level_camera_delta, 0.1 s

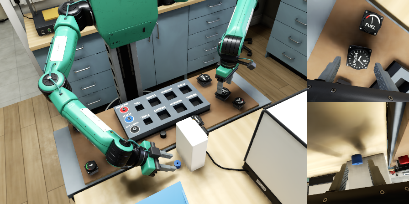R 4 775 451, 77 61 15, -19 -1 98, 42. L 262 731 795, 0 100 0, -66 0 -75, 72. Base. Camera 810, -5 71 70, 100 7 0

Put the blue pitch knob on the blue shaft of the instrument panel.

R515511502 L500500500 B500500500
